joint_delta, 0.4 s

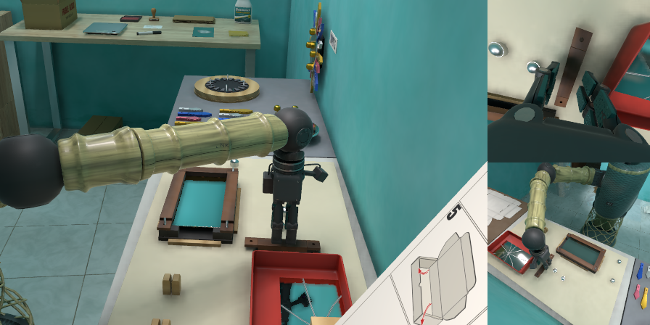R joints 110 23 66 62 -66 -86 -145, 953 -152 63, 1 0 -100, -2 -100 0, 44. Torso joints 407. Base. Camera 866 -1093 694, 0 89 -45, 100 2 3

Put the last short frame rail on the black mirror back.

R491503490509498519503500 B500500500
